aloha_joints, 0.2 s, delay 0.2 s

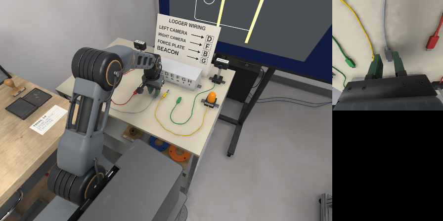R joints 77 40 88 0 51 2, 174 -503 47, 0 -1 -100, 98 18 0, 28. Torso joints 395. Base. Camera -237 -29 706, 35 -49 -80, -83 -56 -3
[1.347, 0.700, 1.543, -0.004, 0.893, 0.043, 0.30, 0.395, 0.000, 0.000, 0.000]

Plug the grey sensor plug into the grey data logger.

[1.345, 0.754, 1.555, -0.001, 0.827, 0.028, 0.30, 0.396, 0.000, 0.000, 0.000]
